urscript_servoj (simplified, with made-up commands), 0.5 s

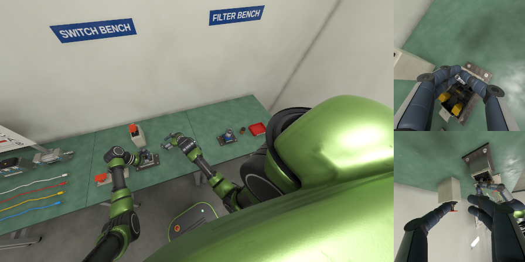R joints -10 -8 106 -12 -35 -101, 580 -76 981, 54 61 -58, -74 67 1, 30, tips 0 -24 145, 12 23 147, -12 23 147. L joints -4 15 78 35 -104 7, 594 56 913, 44 -49 -75, -90 -26 -36, 0, tips 0 9 145, 12 -5 145, -12 -10 147. Torso joints 737. Base. Camera 96 -37 1732, 50 -29 -82, -51 -86 0
right: servoj([-0.1726, -0.1423, 1.8471, -0.2099, -0.6093, -1.7603])
right: rq_move(195)
right: set_thumb([0.000, -0.024, 0.145])
right: set_index([0.012, 0.023, 0.147])
right: set_middle([-0.012, 0.023, 0.147])
left: servoj([-0.0777, 0.2623, 1.3630, 0.6108, -1.8076, 0.1174])
left: rq_move(255)
left: set_thumb([0.000, 0.009, 0.145])
left: set_index([0.012, -0.005, 0.145])
left: set_middle([-0.012, -0.010, 0.147])
set_torso([0.737])
set_base([0.000, 0.000, 0.0000])

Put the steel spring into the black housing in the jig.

right: servoj([-0.1720, -0.1417, 1.8462, -0.2091, -0.6090, -1.7610])
right: rq_move(194)
left: servoj([0.0025, 0.1887, 1.3671, 0.7459, -1.7018, -0.0608])
left: set_thumb([0.000, 0.005, 0.143])
left: set_index([0.012, -0.006, 0.145])
left: set_middle([-0.012, -0.003, 0.145])
set_base([0.000, 0.000, -0.0001])
